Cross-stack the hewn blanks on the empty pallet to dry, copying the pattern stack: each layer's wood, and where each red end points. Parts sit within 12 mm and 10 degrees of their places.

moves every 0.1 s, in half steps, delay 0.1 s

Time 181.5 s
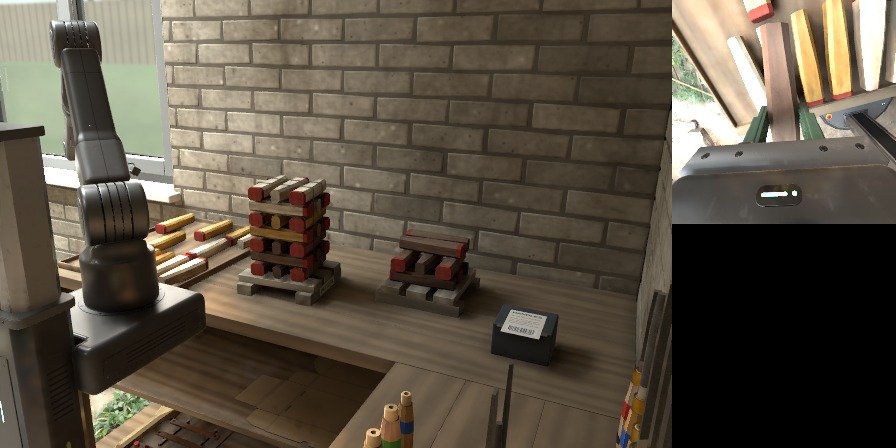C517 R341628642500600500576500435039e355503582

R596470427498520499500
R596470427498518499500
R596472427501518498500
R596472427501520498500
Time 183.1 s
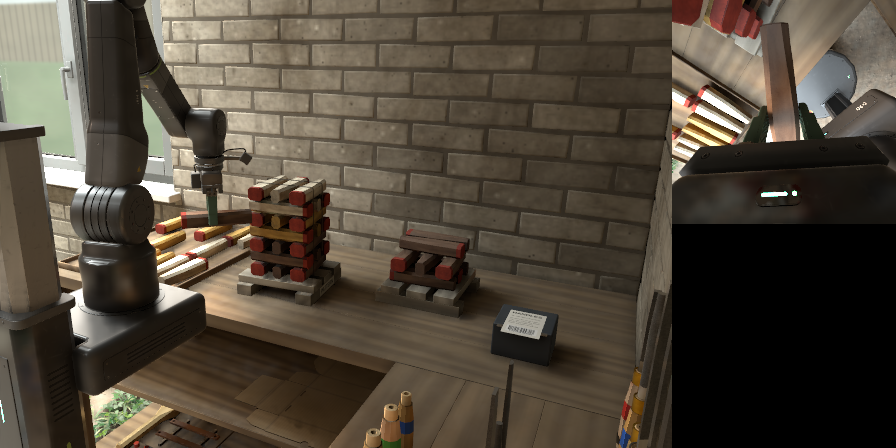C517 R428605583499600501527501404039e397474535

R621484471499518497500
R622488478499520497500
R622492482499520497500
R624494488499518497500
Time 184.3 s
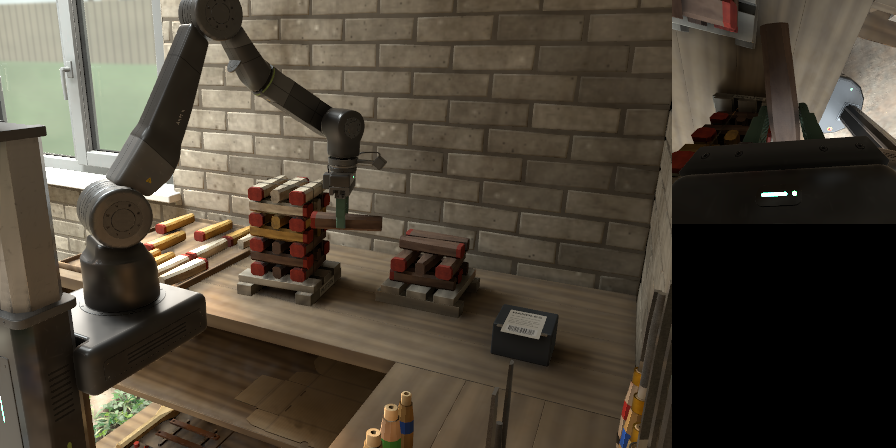C517 R507605578500600500483500401039e437488550

R615526534501518498500
R615526534499520497500
R612526535499520497500
R606526534501520498500
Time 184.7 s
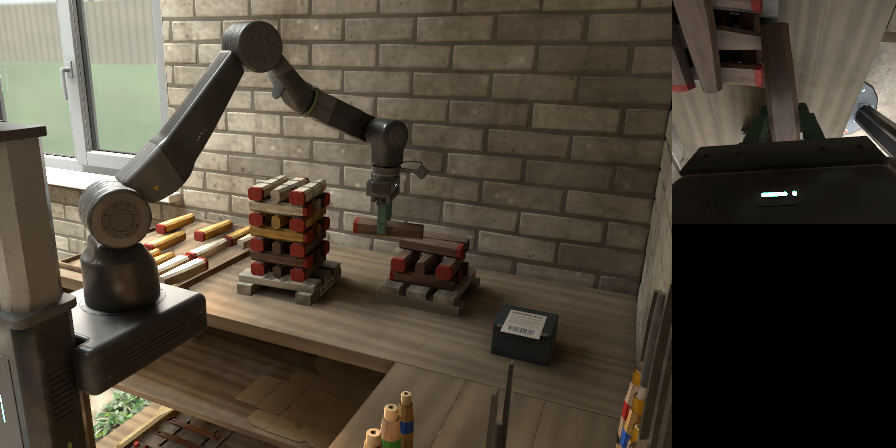C517 R533611586499600499469499405039e456503557

R596524532501518498500
R574518525501514498500
R551512518501510498500
R524504510501506498500
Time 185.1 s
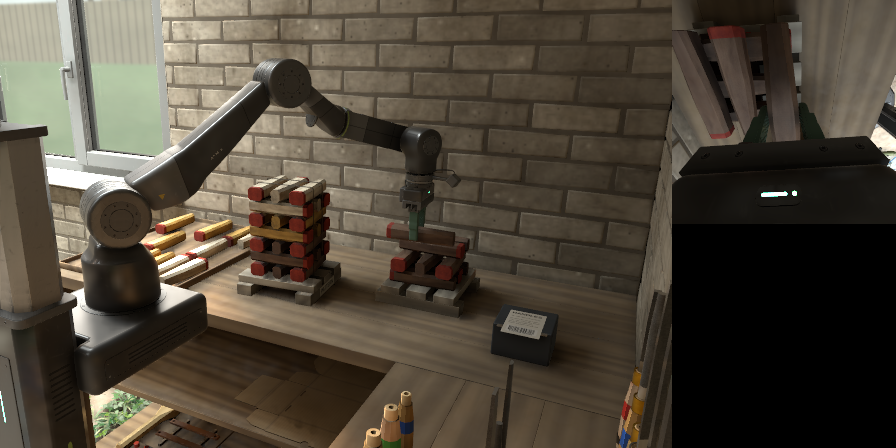C517 R552617592499600500457499410039e470521563

hold
hold
R496496498
hold
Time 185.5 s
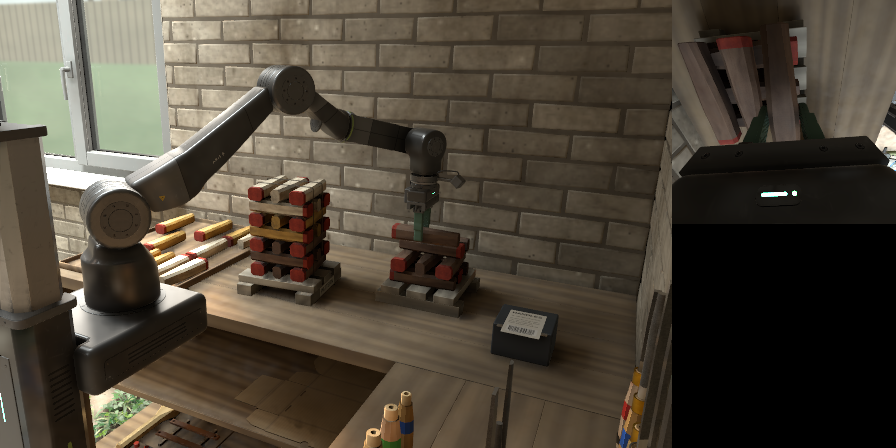C517 R554617593500600500456500410039e472525564

hold
R496498500
hold
R496496500
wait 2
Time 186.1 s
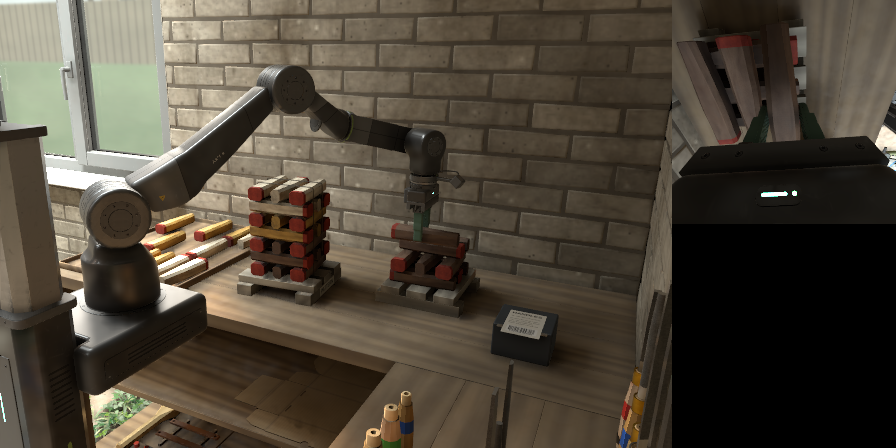C517 R554617593500600500456500410039e472524564

hold
R496516500
R496534500
R498544499
R498544499
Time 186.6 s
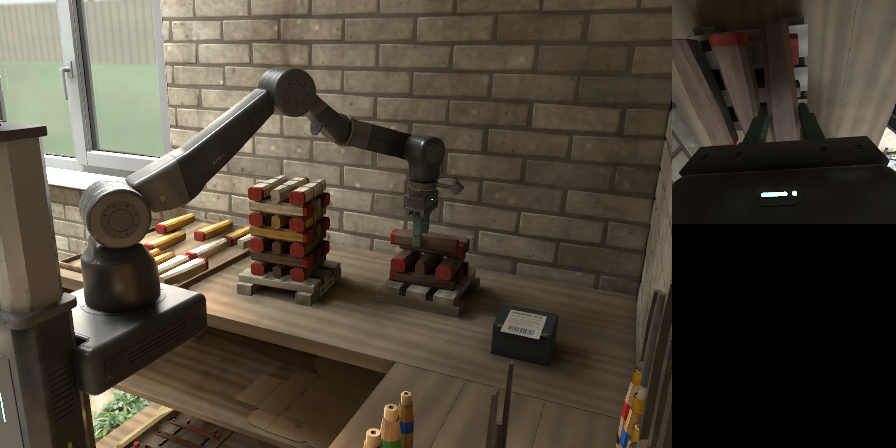C517 R553622593500600500456500410039e473526564

R496532498
R496518498500500500510
R498506499500500500508
hold
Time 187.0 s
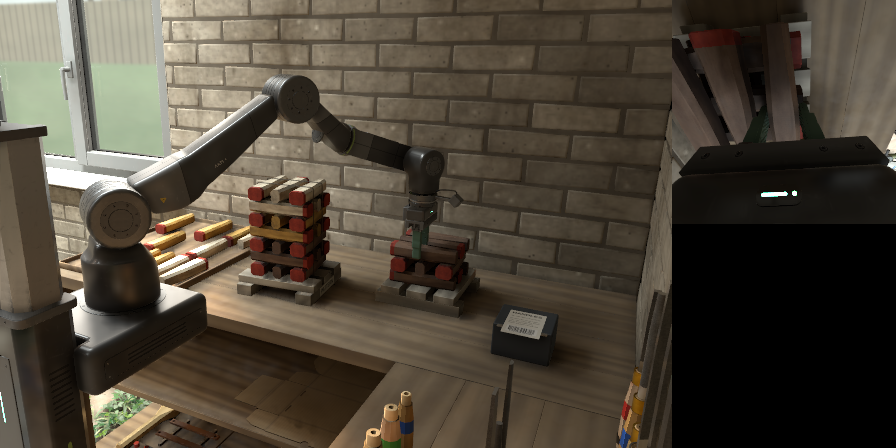C517 R553629593500600500456500410039e474529565

hold
hold
hold
R496476498
R496454500
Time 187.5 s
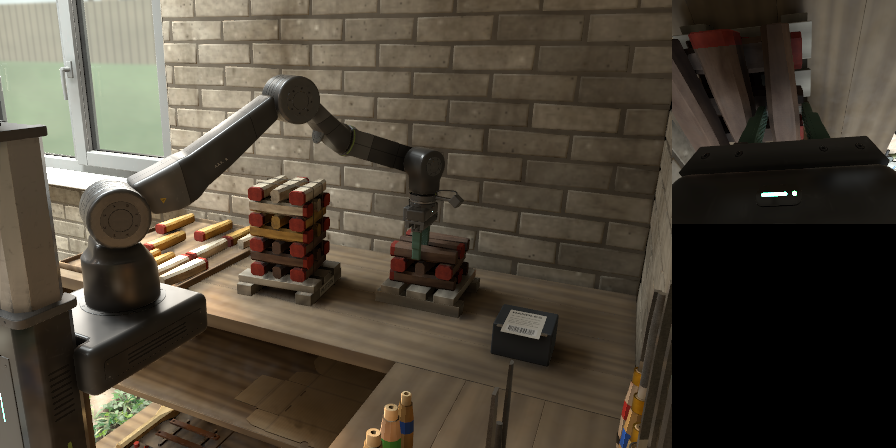C517 R553629593500600500456500410047e475530566

R490432506501496498500
R481424515499490497500
R462428537497484496500
R443444557497480496500
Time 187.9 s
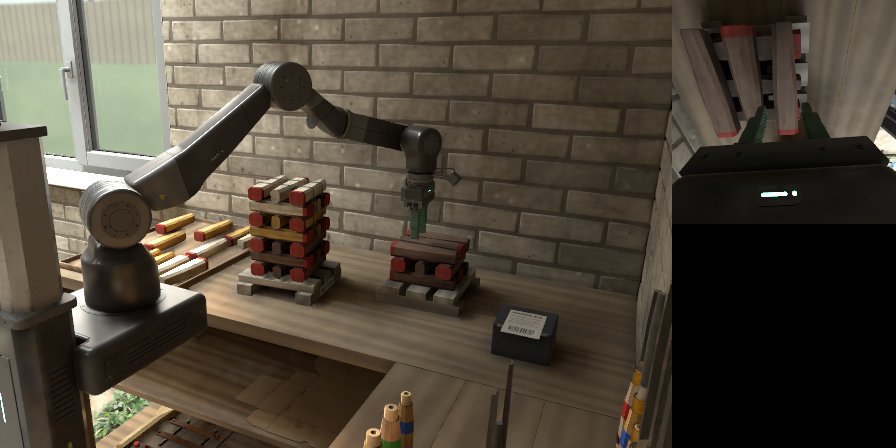C517 R551614595501600500460500408047e470523565

R432458571498478495500
R426470577498478495500
R424478578500478496500
R424482578500478496500
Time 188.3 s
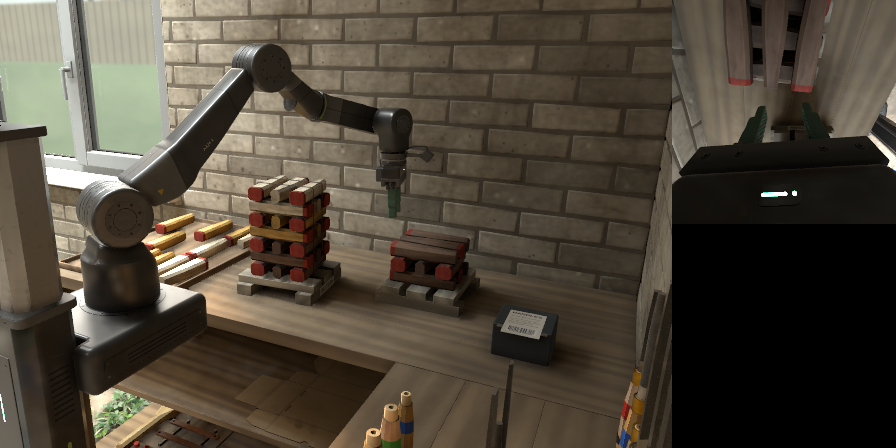C517 R534606614505600499478500402047e456512572

R422482577500476496500
R421484579500476496500
R423486580500478496500
R421488579500478496500
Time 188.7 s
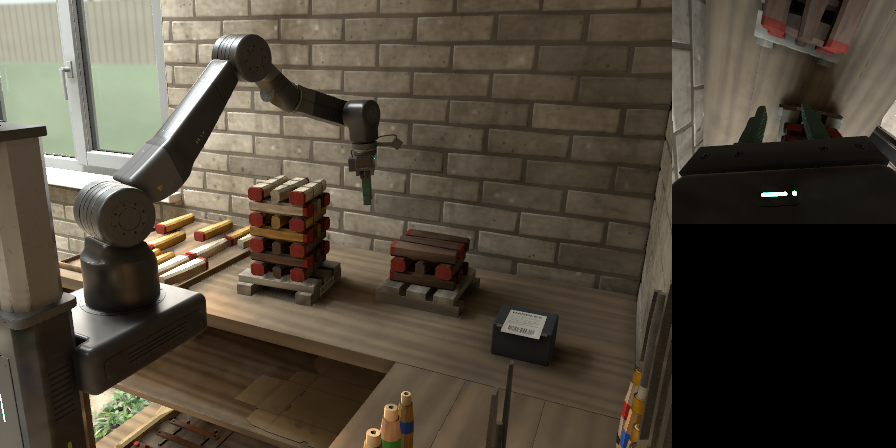C517 R519603629509600500493500400047e447509576

R421488579501478494500
R419490578501478494500
R418494576500478496500
R416498575500478496500
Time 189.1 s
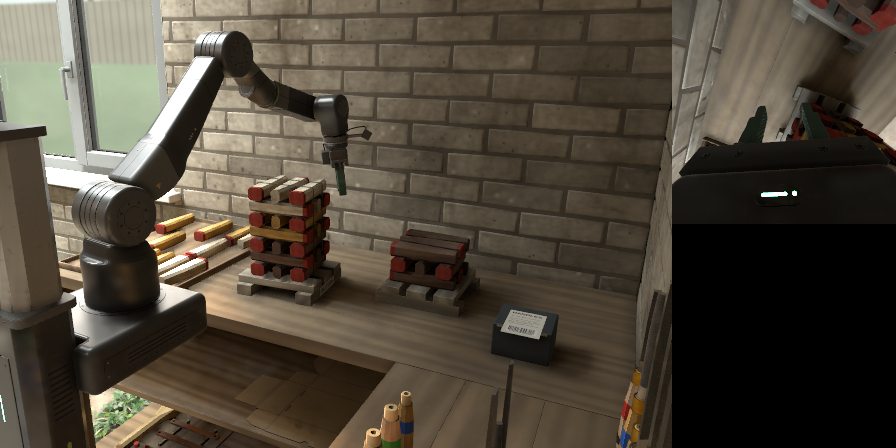C517 R502601647513599501510500401047e436507583

R416506572502478496500
R414514567503478495500
R412524561503478495500
R411530559502478496500
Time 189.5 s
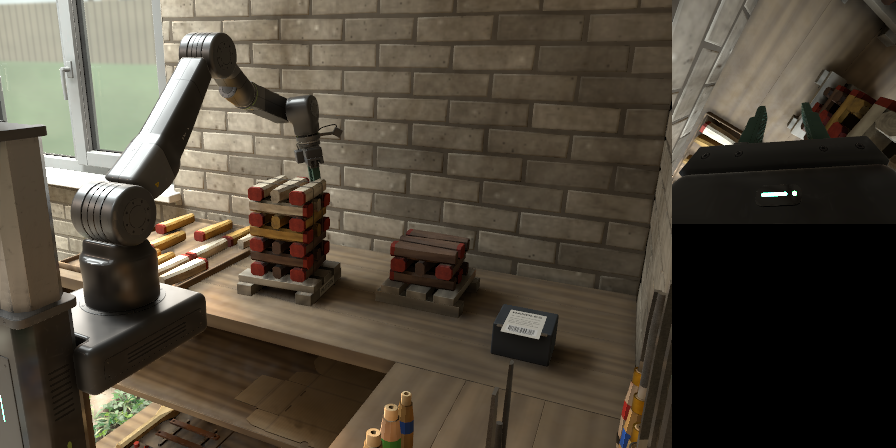C517 R481604664517598505529500404047e424508591

R412534557502478496500
R411536554503478495500
R411538554504478495500
R411538554504478497500
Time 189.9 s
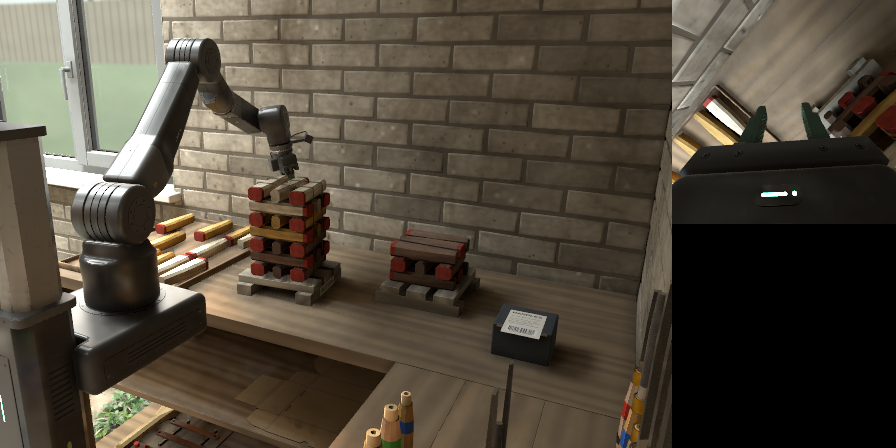C517 R464611675519598508543499410047e416511596

R412540552502478496500
R412540552503476495500
R412542552504476495500
R410540552504478497500
